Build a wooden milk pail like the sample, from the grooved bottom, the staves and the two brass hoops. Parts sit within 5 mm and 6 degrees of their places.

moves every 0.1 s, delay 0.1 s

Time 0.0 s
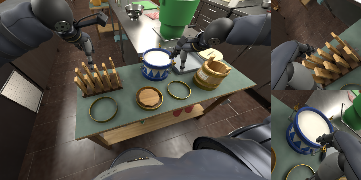C553 R553583355500600500476500597096t515488623i521606624m504606625r487607622l472604602e619513282 L451567343500600500524500403096t515512623i521394624m504394625r487393622l472396602e389543282 E486553

hold
R500498500 L500498500
R500493500e500493500 L500493500e500493500
R500485500e500485500 L500486500e500485500
R500479500e500480500 L500479499e500480500
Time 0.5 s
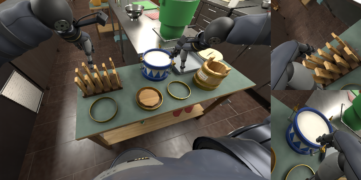C553 R553583355500600500476500597096t515488623i521606624m504606625r487607622l472604602e619513281 L451567343500600500524500403096t515512623i521394624m504394625r487393622l472396602e389542282 E486553

R500475499e500478499 L500474499e501478500
R500475499e500478499 L500475500e501477500
R500476500e500478499 L500477500e500477500
R500479500e500479500 L500479500e500479500
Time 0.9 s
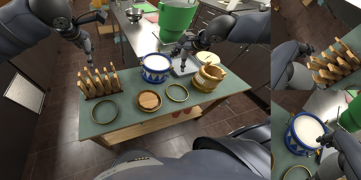C553 R553581355500600500476500597096t515488623i521606624m504606625r487607622l472604602e619513281 L452566344500600500524500403096t515512623i521394624m504394625r487393622l472396602e389542283 E486553

R500480500e500479500 L500479500e500480500
R500480500e500480500 L500480500e500480500
R500480500e500480500 L500481500e500480500
R500480500e500480501 L500481499e500480500
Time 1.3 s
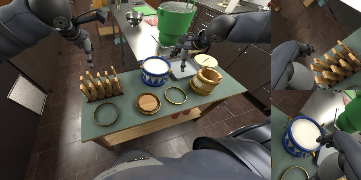C553 R553581355500600500476500597096t515488623i521606624m504606625r487607622l472604602e619513281 L452566344500600500524500403096t515512623i521394624m504394625r487393622l472396602e389542283 E486553

R500480500e500479501 L500480499e500479500
R500479500e500478500 L500478500e500479500
R500479500e500479500 L500479500e500479500
R499483500e500480501 L500483500e499481499
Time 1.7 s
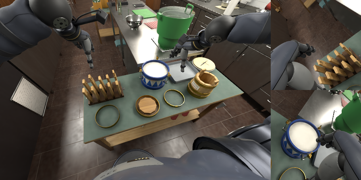C553 R553582355500600500476500597096t515488623i521606624m504606625r487607622l472604602e619513281 L452566343500600500524500403096t515512623i521394624m504394625r487393622l472396602e389542283 E486553

R500490499e500486502 L499490500e499487499
R500497499
L500500500
hold
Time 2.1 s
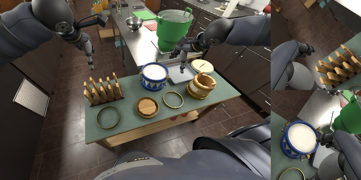C553 R553584355500600500476500597096t515488623i521606624m504606625r487607622l472604602e619514282 L451568343500600500524500403096t515512623i521394624m504394625r487393622l472396602e389543282 E486553

hold
hold
B500500497
B500500486
B500500468
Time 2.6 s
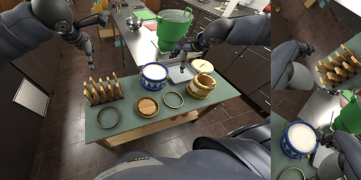C553 R553583355500600500476500597096t515488623i521606624m504606625r487607622l472604602e620514281 L451568343500600500524500403096t515512623i521394624m504394625r487393622l472396602e390543283 E486553

R502500500 L502500500 B500500451
R504500500 L504499500 B500500440
L504499500 B500500436
R502500499 L502499500 B500500438
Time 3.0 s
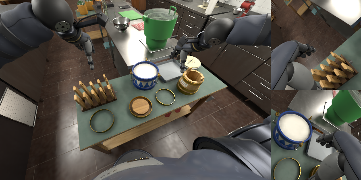C553 R554583355500600500476500597096t515488623i521606624m504606625r487607622l472604602e621514278 L452568343500600500524500403096t515512623i521394624m504394625r487393622l472396602e391543285 E486553

B500500446
B500500460
R497499500 L497500499 B500500478
hold
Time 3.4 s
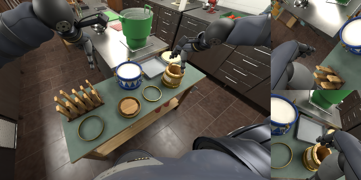C553 R554583355500600500476500597096t515488623i521606624m504606625r487607622l472604602e620514281 L452567344500600500524500403096t515512623i521394624m504394625r487393622l472396602e389543283 E486553

R497499500 L497500500
hold
R499500500 L499500499
hold
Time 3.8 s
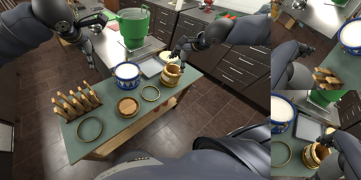C553 R553583355500600500476500597096t515488623i521606624m504606625r487607622l472604602e620514282 L452568344500600500524500403096t515512623i521394624m504394625r487393622l472396602e389543282 E486553

hold
hold
hold
hold
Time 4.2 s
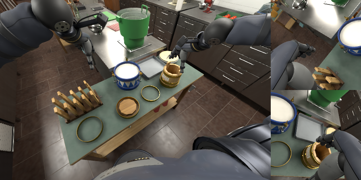C553 R553583355500600500476500597096t515488623i521606624m504606625r487607622l472604602e619514282 L451568343500600500524500403096t515512623i521394624m504394625r487393622l472396602e389543282 E486553

hold
Li501500500r500508501l500501501
Li502500500m501500500r500538496l502520507
Li502500500m502500500r502563471l505552499
Lr502554450l507563471
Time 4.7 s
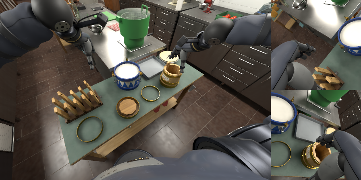C553 R553583355500600500476500597096t515488623i521606624m504606625r487607622l472604602e619514282 L451568343500600500524500403096t515512623i522395624m505394625r487418621l473408607e389543282 E486553

Lr502527451l505542452
Lr501505472
Ll500500484
Ll501500498
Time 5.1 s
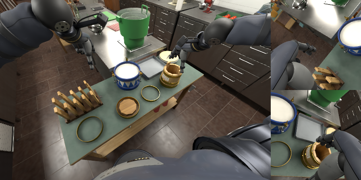C553 R553583355500600500476500597096t515488623i521606624m504606625r487607622l472604602e619514282 L451568343500600500524500403096t515512623i523394624m506394625r490460568l478461563e389543282 E486553

R499497501502499500500 Lt500492501i501511501m500508500r500500499l501500497
R497493504505496500500 L499501500500501500500t500488501i501515501m500512500
R493484508510492499500 L498503500500502500500t500488501i500514500m500512500
R489473513517487498500 L498505500500503500500t500488500i500511500m500512500
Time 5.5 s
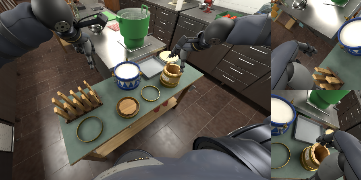C553 R552581357500600505472495596096t515488623i521606624m504606625r487607622l472604602e620514281 L451568343500600500523500403083t515503624i524407625m506403625r490460567l479461560e388543282 E486553

R484464517523482497500 L497506500500504500500t500487500i500512500m500512500
R482459519528478496500 L495508500501505500500t500487500i500513500m500512500
R481458517530477494500 L494510501501506500500t500488500i500512500m500512500
R481459512530477493500 L494512502500507500500t500489500i500512500m500512500
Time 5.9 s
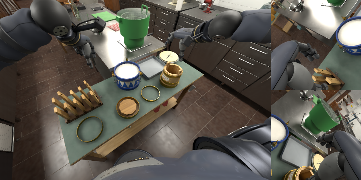C553 R546565366499592540446466577096t515488623i521606624m504606625r487607622l472604602e623517279 L450571344500600501517501401054t515488624i524422625m506417625r490460566l479461560e386546280 E486553

R481461507530478491500 L493514502500508500500t500490500i500505500m500512500
R481463503531478490500 L492516502501509500500t500491500i500505500m500505500
R482466499531479489500 L491518502501511499500t500497500m500505500
R483469495531480488500 L490519502501512499500t500497500
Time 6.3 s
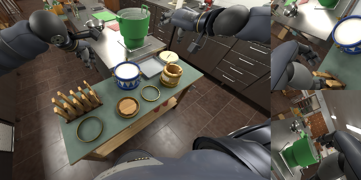C553 R537547370491565575420450534096t515488623i521606624m504606625r487607622l472604602e625523278 L447577345500600501504501400032t515477624i524430625m506429625r490460566l479461560e381551275 E486553

R484472491531481487500 L489520502501512500500t500496499i500503499m500504499r500500499
R485476488532482486500 L489521502501513500500t500498500i500501500m500501500
R486480485532483485500 L489521503501513500500i500499500
R488484483531484485500 L489521503501513500500i500499500
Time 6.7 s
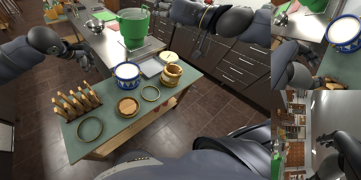C553 R529534366476528593408463488096t515488623i521606624m504606625r487607622l472604602e628530278 L442586346500600502485502401026t515474624i524433625m506432625r490460566l479461559e377557269 E486553

R489489481531484484500 L489521502501513499500i500499500
R491494480531485483500 L489521502501513499500
R492499479531486482500 L489521502501512500500
R494504479531487481500 L489521503500512500500e496505492
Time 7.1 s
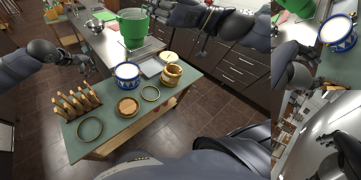C553 R524529358457492590410500457096t515488623i521606624m504606625r487607622l472604602e630537277 L437595347502600503466504406027t515474624i524432625m506432625r490460566l479461559e374562264 E486553

R496509480531487481500 L489522503500513500500
R498514480531487480500 L489521503501513499500
R500520481530488479500 L489521502501513499500
R503525483529489478500 L489520502501513500500
